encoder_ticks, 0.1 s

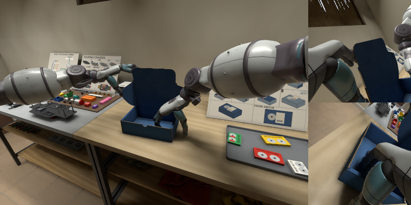R joints 90 42 -105 92 109 -46 -58, 636 -105 878, 2 -8 -100, -7 99 -8, 100, tips 22 -2 153, 30 118 154, 6 118 155. L joints 42 51 -42 102 122 -20 -58, 705 122 1045, 38 -64 -67, -47 48 -74, 119, tips 19 13 152, 30 -126 155, 6 -127 154. Torso joints 549. Base. Camera 116 -264 1279, 82 38 -43, 40 -92 -4
3075,2522,849,3091,3293,1528,1392,100,22,-2,153,30,118,154,6,118,155,2527,2623,1570,3214,3432,1822,1385,119,19,13,152,30,-126,155,6,-127,154,549,0,0,2048

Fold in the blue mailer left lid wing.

3083,2504,828,3081,3270,1519,1419,107,22,-2,153,30,118,154,4,132,155,2566,2607,1556,3173,3482,1745,1430,113,21,8,153,30,-125,155,6,-125,154,548,0,0,2048
